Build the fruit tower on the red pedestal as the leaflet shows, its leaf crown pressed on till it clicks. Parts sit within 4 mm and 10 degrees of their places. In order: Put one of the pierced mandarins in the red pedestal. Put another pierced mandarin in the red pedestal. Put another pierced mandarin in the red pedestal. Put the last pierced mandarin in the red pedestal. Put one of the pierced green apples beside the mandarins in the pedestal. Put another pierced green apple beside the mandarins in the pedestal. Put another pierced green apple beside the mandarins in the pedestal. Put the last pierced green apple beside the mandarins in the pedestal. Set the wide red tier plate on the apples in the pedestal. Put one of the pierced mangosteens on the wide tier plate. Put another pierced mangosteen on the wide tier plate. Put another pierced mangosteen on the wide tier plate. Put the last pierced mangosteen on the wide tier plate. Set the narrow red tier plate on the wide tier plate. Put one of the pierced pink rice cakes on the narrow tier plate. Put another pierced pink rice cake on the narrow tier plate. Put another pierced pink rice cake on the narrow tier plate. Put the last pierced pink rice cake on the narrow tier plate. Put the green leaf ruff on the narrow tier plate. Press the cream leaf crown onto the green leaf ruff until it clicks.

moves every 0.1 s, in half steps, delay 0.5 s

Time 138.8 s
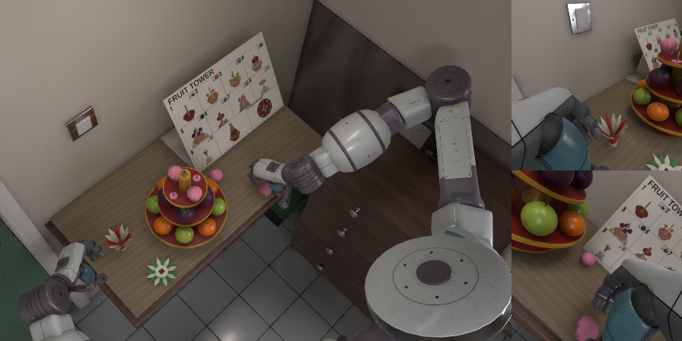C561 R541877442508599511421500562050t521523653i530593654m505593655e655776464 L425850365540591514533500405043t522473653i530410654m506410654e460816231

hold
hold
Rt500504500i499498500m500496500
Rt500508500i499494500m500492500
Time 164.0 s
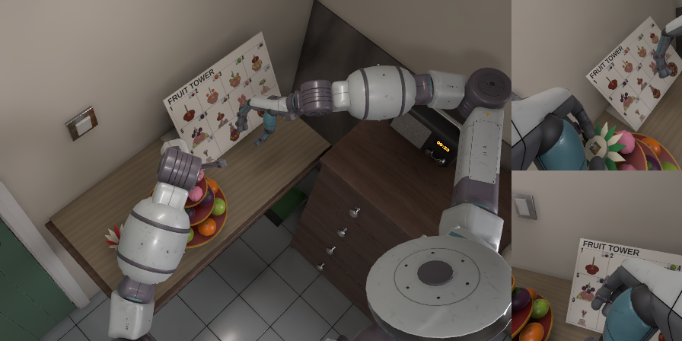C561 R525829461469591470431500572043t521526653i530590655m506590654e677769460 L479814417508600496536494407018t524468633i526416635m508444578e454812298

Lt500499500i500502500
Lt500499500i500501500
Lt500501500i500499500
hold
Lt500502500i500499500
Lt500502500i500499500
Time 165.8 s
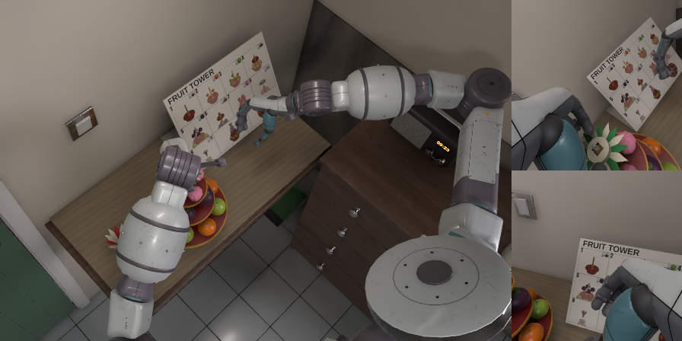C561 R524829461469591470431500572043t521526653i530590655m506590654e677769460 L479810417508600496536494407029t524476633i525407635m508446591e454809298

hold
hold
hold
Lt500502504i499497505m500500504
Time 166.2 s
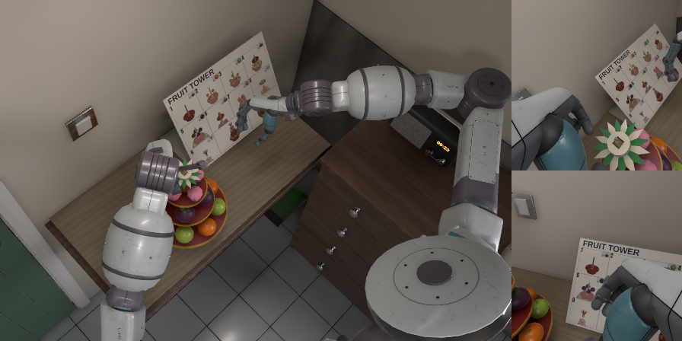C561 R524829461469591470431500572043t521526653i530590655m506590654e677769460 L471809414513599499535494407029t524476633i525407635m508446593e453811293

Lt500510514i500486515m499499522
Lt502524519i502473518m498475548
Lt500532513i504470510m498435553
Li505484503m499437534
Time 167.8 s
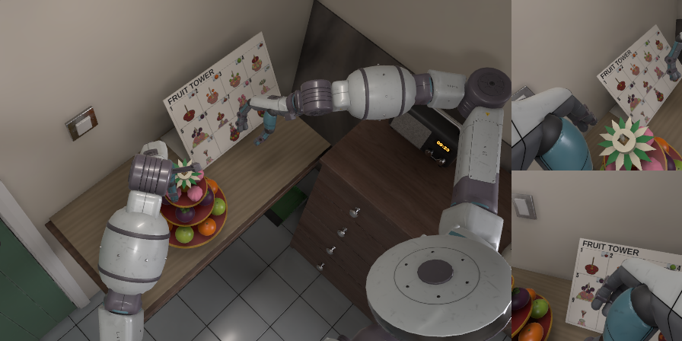C561 R525829461469590470431500572043t521526653i530590655m506590654e677769460 L467811412517598500533494406100t522502653i530380656m506382654e453814287

L416598468510508471500t500490500i500510500m500510500
L419602470509506472500t500491500i500510500m500511500
L425608472508506474500t500492500i500511500m500505500
L430610472506508473500t500498500i500511500m500504500
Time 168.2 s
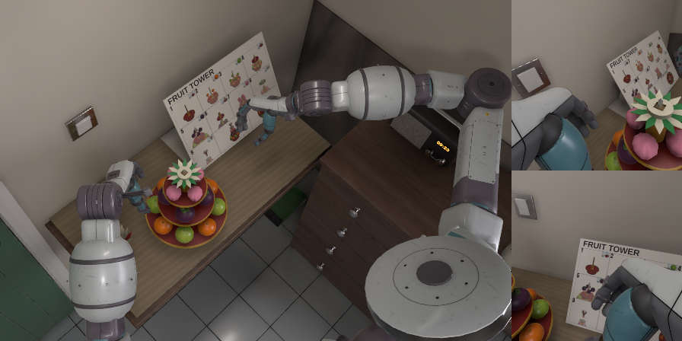C561 R524829461469591471431500572043t521526653i530590655m506590654e677769460 L447825404536593506526496404075t521488653i529390655m506396654e455823274

L437610475506508473500t500498500i500505500
L444606479506508473500t500501500m500501500
L458592484504506476500t500495499i500503499m500502499
L473568489503506485500t500499500i500502500m499500500
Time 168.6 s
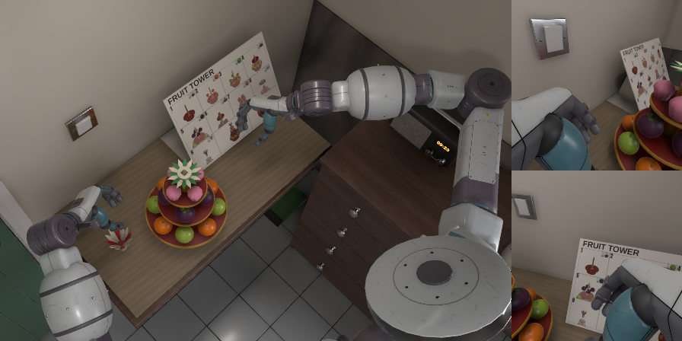C561 R524828461469591471431500572043t521526653i530590655m506590654e677769460 L432843398553584509520498402052t521477653i529401655m506408654e458831273

L489538495500504493500t500498500i500502500m500501500
Lt500501500i500499500m500499500
Lt500499500
hold
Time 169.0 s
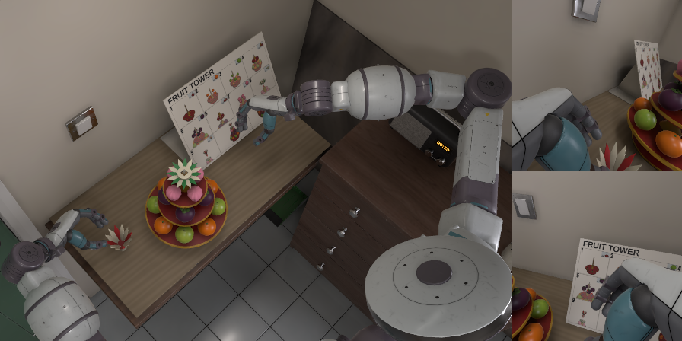C561 R524829461470591471431500572043t521526653i530590655m506590654e677769460 L418868392572568510514500401042t521474653i529411655m506412654e462837286

hold
L514508500i500501500e503508481
L538518497t500501500
L553526497
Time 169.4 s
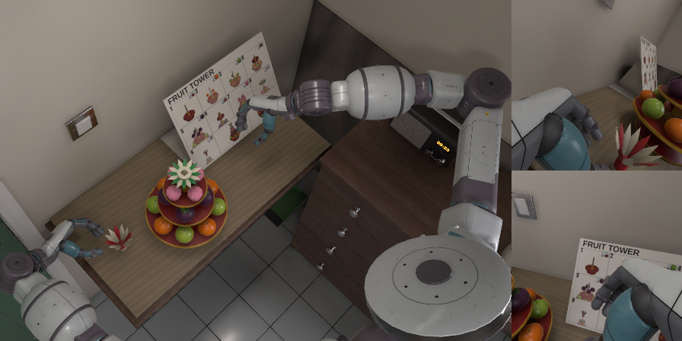C561 R524829461469591470431500572043t521526653i530590655m506590654e677769460 L416875391576564509512500401039t521472653i529412655m506412654e462836291

L559528501
L550522505
L537520503
L521512502
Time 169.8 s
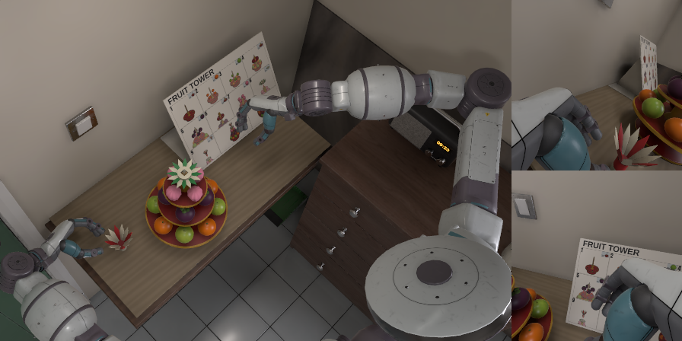C561 R524829461469590470431500572043t521526653i530590655m506590654e677769460 L418876391576565509512500401039t521471653i529412654m506412654e463838287

hold
hold
hold
Lt500499500
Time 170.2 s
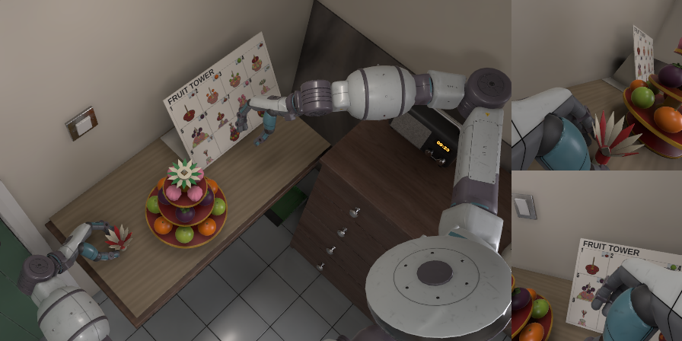C561 R524829461469590470431500572043t521526653i530590655m506590654e677769460 L429881391576565509512500401039t521472653i529413654m506412654e466846280

Lt500496500i500504500m500503500
Lt500493500i500507500m500507500
Lt500490500i500510500m500510500
Lt500489500i500510500m500510500
Lt500490500i500505500m500510500
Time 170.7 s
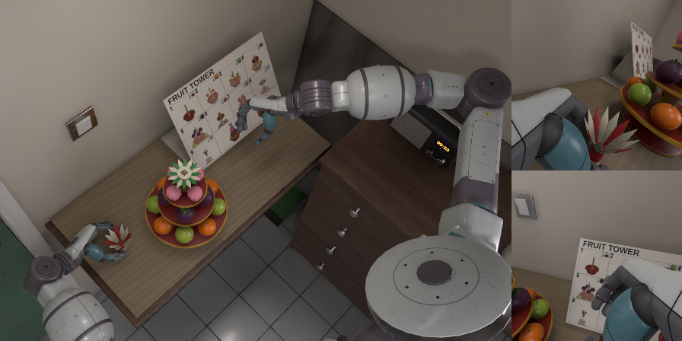C561 R524829461469591470431500572043t521526653i530590655m506590654e677769460 L431882391576564509512500401039t521472653i529413654m506412654e467847279

Lt500502500i501500500m500501500
L500484500t501493498i500506498m500501499
L502462501t502482493i500513495m500504497
L503428502t502479493i499514495m500505497
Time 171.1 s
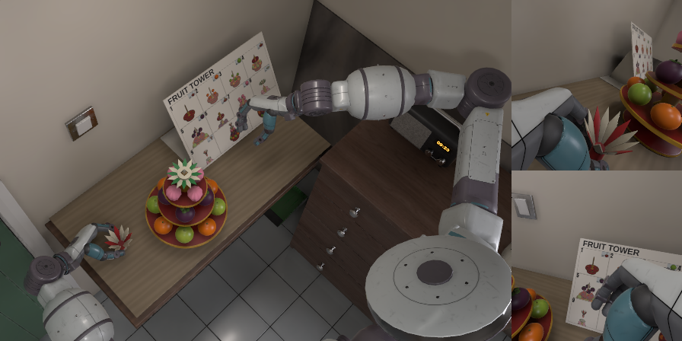C561 R524829461469591470431500572043t521526653i530590655m506590654e677769460 L431882391576564509512500401022t521463653i529421655m506421654e467847279

L508400503t502479493i499515495m500506497e482470483
L518380509500502500500t502479493m501507498e478464486
L532376517500504500500t503476492i500517495e481466497
L544380525501506498500t503473490i500519493m501508497e484472506
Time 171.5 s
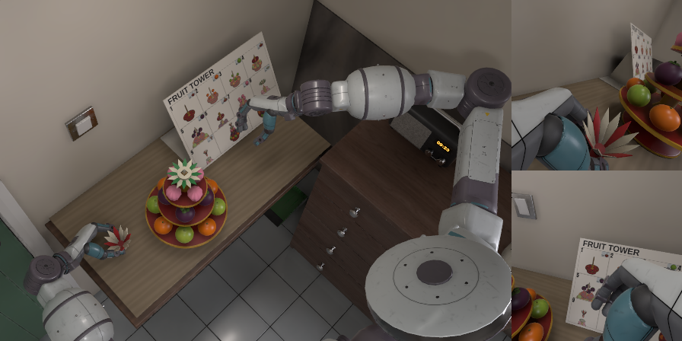C561 R524829461470591470431500572043t521526653i530590655m506590654e677769460 L431878392576564509512500401017t522461653i530424654m506423654e466846278

L549376528501506498500t503472490m500509496e484468513
L555382530501506498500e484470520
L560382533501506498500e487468527
L563388535499506497500t504472490e488470535
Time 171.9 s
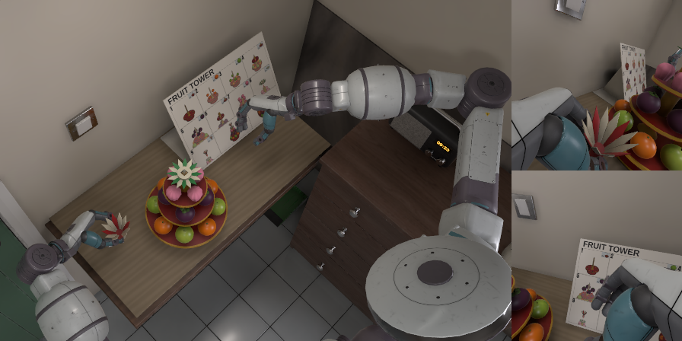C561 R524829461470591470431500572043t521526653i530590655m506590654e677769460 L435855394576565508511500401016t521460653i529424654m506424654e462839276

L568388538500506500500e488468540
L574398540500506500500e490470544
L579400543501506498500e494468549
L583412546501506498500
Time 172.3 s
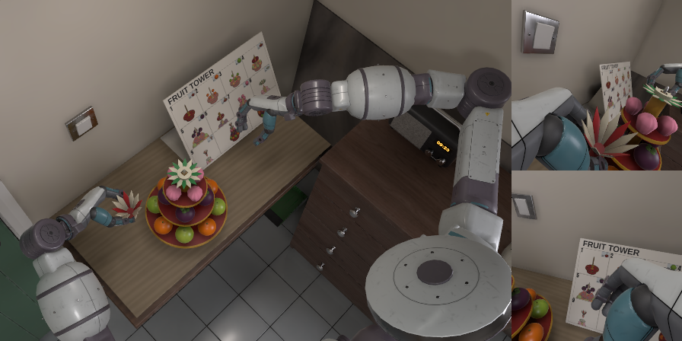C561 R524829461470591470431500572043t521526653i530590655m506590654e677769460 L446830400576565505506500400016t521460653i530424654m506424654e459833280

L586428548500506500500
L576456541500506500500
L558478532501504498500
L534498518
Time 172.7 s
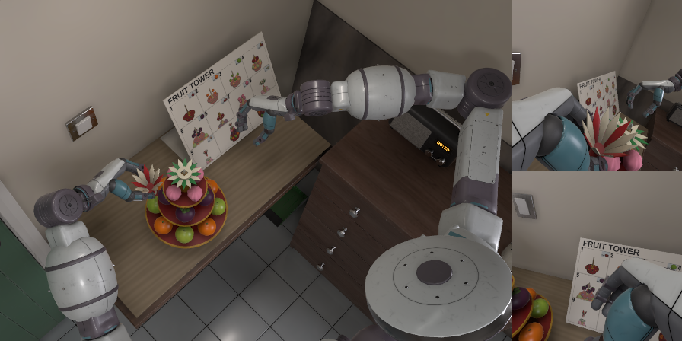C561 R524828461470591470431500572043t521526653i530590655m506590654e677769460 L462807408576565501502500400016t521460653i530424654m506424654e457826289

hold
hold
L498500499
hold
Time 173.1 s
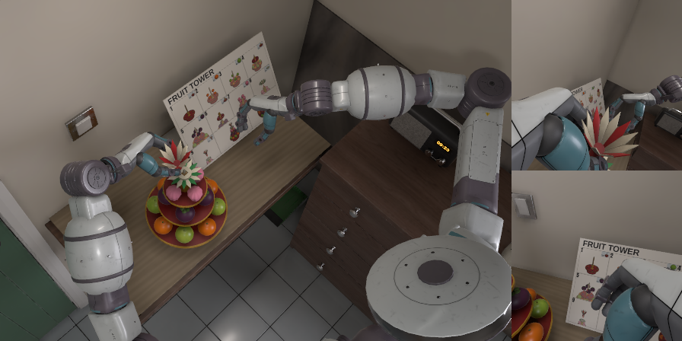C561 R525829461469590470431500572043t521526653i530590655m506590654e677769460 L478796417576565498498500400016t521460653i530424654m506424654e458823299

L501502503496500502500
L499506502492500504500
L499506502491498506500
L499508502493498507500
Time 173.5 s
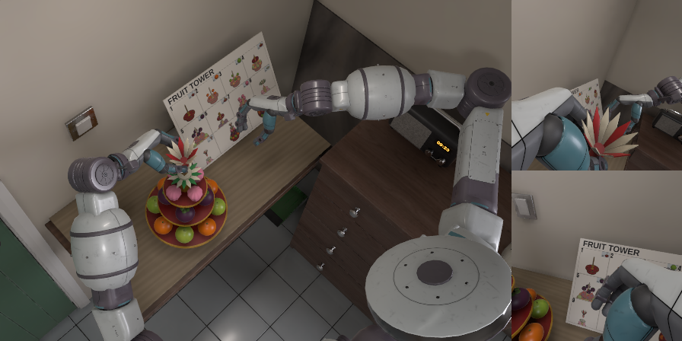C561 R524829461470591470431500572043t521526653i530590655m506590654e677769460 L479796417576564498498500400016t521460653i530424654m506424654e458823299

L500510500
L500512500
L500512500
L500512500
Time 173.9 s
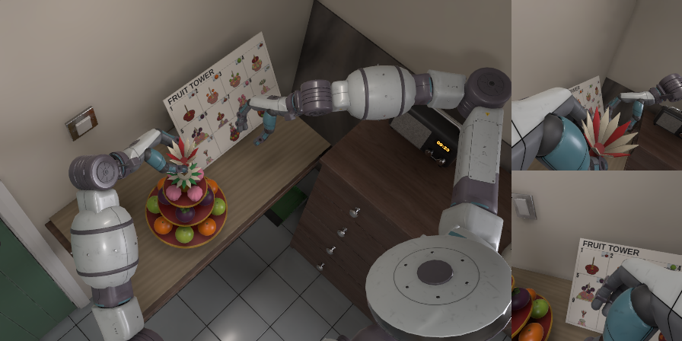C561 R524829461469591470431500572043t521526653i530590655m506590654e677769460 L479797418575566496498496400016t521460653i530424654m506424654e458822300

L500512500
L500512500
L500510500
L500512500
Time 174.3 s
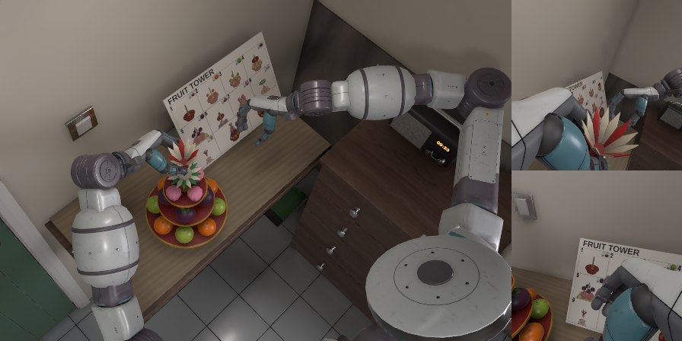C561 R524829461469591470431500572043t521526653i530590655m506590654e677769460 L479799418573568495499494400016t521460653i530424654m506424654e458821300

L500512500
L500512500
L500512500
L502514501
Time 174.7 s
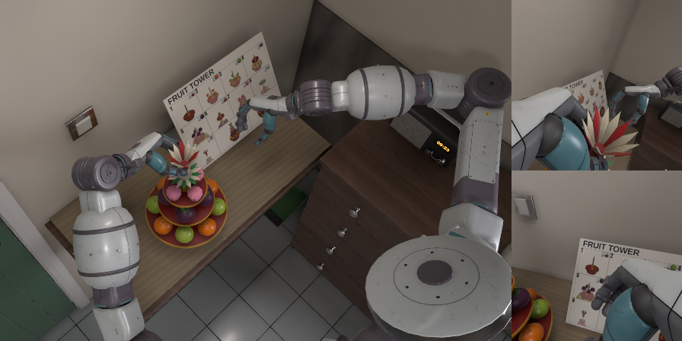C561 R524829461469591470431500572043t521526653i530590655m506590654e677769460 L479802418573568495499494400016t521461653i530424654m506424654e458823299

L502514501
L499500502
hold
hold
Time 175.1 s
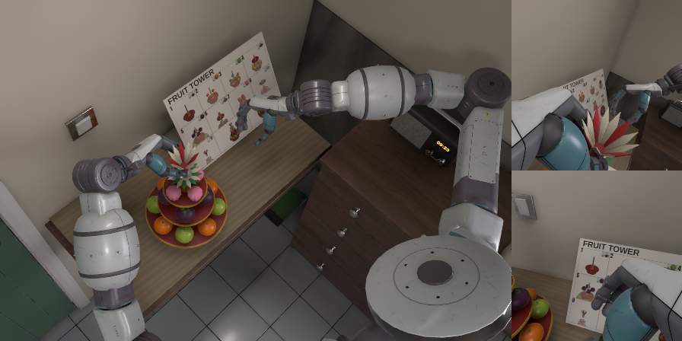C561 R524828461469591470431500572043t521526653i530590655m506590654e677769460 L479804418573568495499494400016t521460653i530424654m506424654e458824298

hold
hold
hold
L502500501
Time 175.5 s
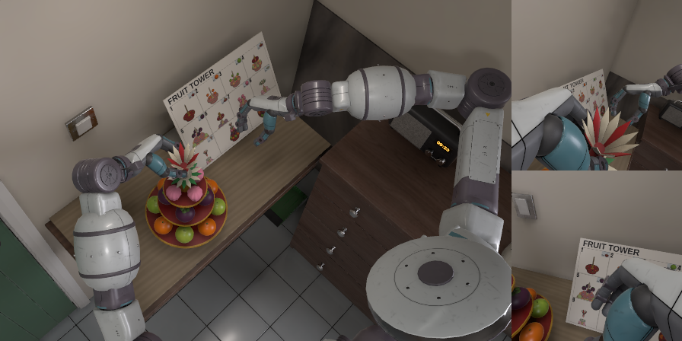C561 R524829461470591470431500572043t521526653i530590655m506590654e677769460 L479804418573568495499494400016t521461653i530425654m506424654e458824299

hold
hold
L502498501
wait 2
Lt502486496i500510497m500504498
Lt501500500i500501500m500501500
Lt500501500i500499500m500499500
hold
Lt500500499i500499500m500499500
Li500499500m500498500
Lt501504500i500495500m500495500
L500500500t501508500i500491500m500490500
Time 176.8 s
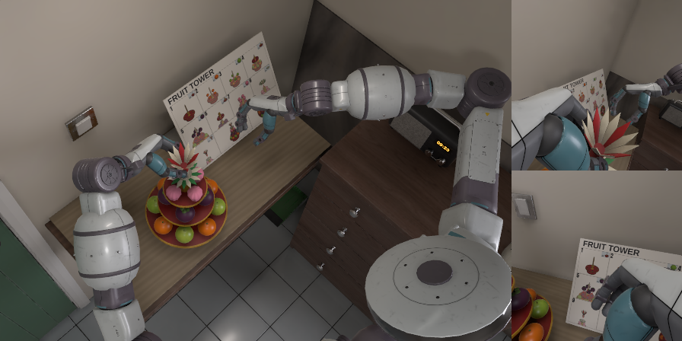C561 R524829461469591470431500572043t521526653i530590655m506590654e677769460 L479804418573568495499494400020t521463653i530423655m505423654e458824299

Lt501509501i500491500
Lt500505501
Lt500501500
hold
L487492501
L464480503
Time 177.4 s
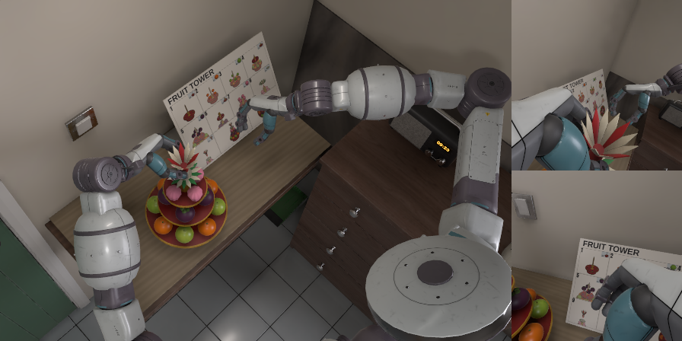C561 R524829461469591470431500572043t521526653i530590655m506590654e677769460 L479804418573568495499494400033t521469653i530416655m505415654e458824299

L444472494499498502500
L431474478499496504500
L424482449502492508500
L418494418502488516500
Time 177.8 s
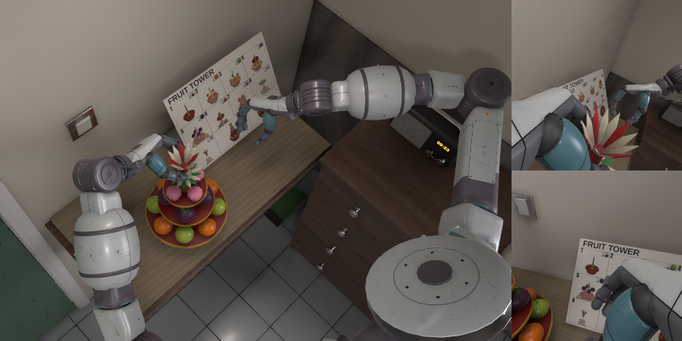C561 R524829461469591470431500572043t521526653i530590655m506590654e677769460 L478803418573568495499494400039t521472653i530412655m505412654e458823299

L413504396503482521500e478488389
L416508388502482523500
L419512388500482522500
L421516392500482522500
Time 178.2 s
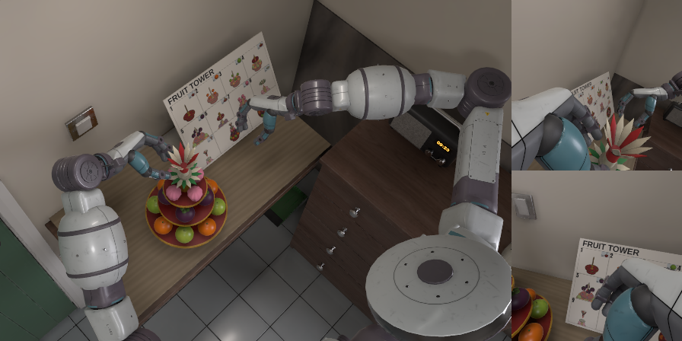C561 R524829462469590470431500572043t521526653i530590655m506590654e677769460 L465798413572570497502494400039t521472653i530412655m505412654e456818297

L420518396499482523500
L424520398497482522500
L436520412497484519500e510482403
L454520433497486515500
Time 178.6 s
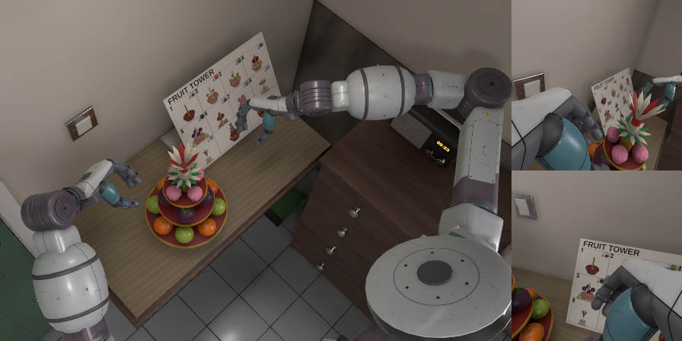C561 R524828461469590470431500572043t521526653i530590655m506590654e677769460 L446800391560580507516497401039t521472653i530412655m505412654e452816272

L473514461498490511500
L488508485
hold
hold
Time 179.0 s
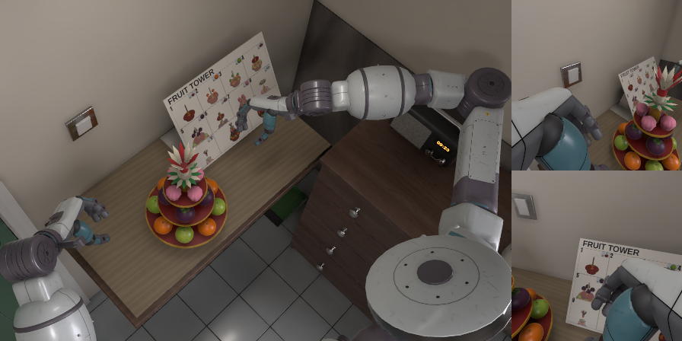C561 R524829461469590470431500572043t521526653i530590655m506590654e677769460 L430805370545588513529499404039t521472653i530412655m505412654e454814249

hold
hold
hold
hold
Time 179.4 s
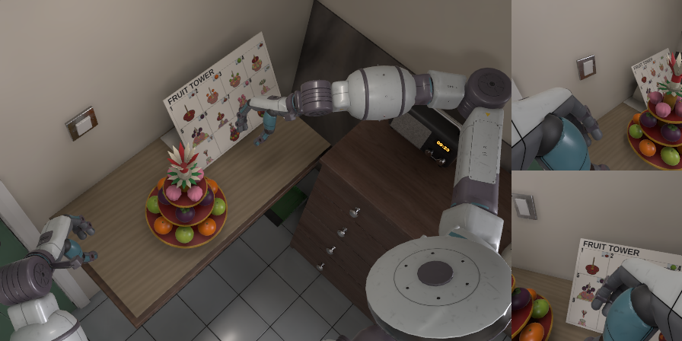C561 R524828461469590470431500572043t521526653i530590655m506590654e677769460 L426807365540590514533500406039t521472653i530412655m505412654e455813243

hold
hold
hold
hold
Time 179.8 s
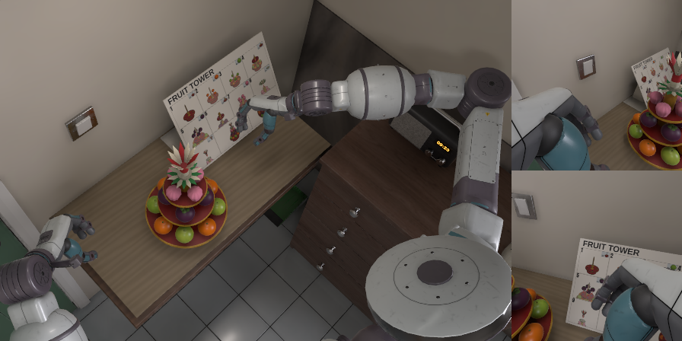C561 R524829461469591470431500572043t521526653i530590655m506590654e677769460 L426807365540590514533500406039t521472653i530412655m505412654e455813243

hold
hold
hold
hold
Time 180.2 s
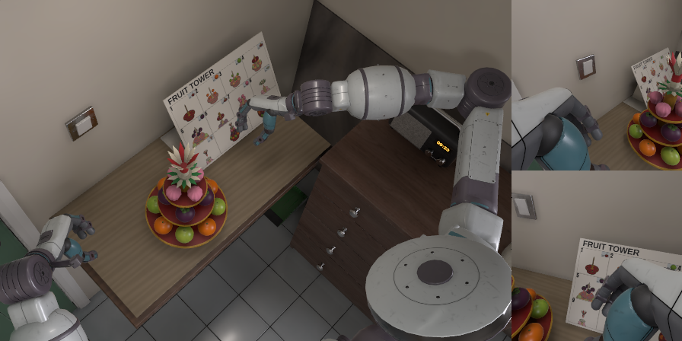C561 R524829461469591470431500572043t521526653i530590655m506590654e677769460 L426807365540590514533500406039t521472653i530412655m505412654e455813243

hold
hold
hold
hold
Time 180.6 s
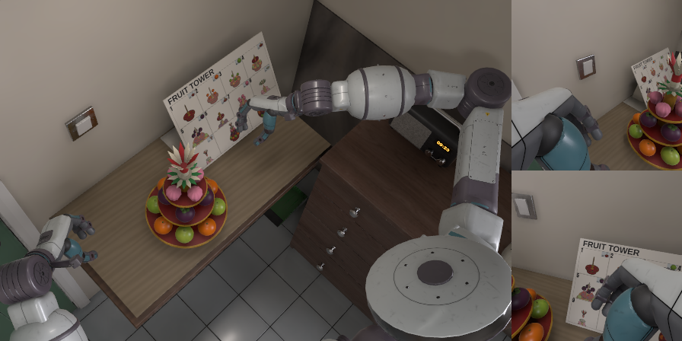C561 R524829461469591470431500572043t521526653i530590655m506590654e677769460 L426807365540590514533500406039t521472653i530412655m505412654e455813243

done
